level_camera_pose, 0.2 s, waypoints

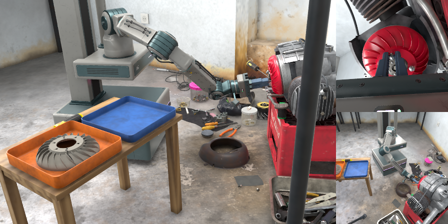R 402 561 1490, 98 -17 -11, 20 88 43, 12. Base. Camera 952, -2 42 91, 100 6 0
R600640623598483489520588543012 B500500500

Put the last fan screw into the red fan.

R601640622598482489511497599000
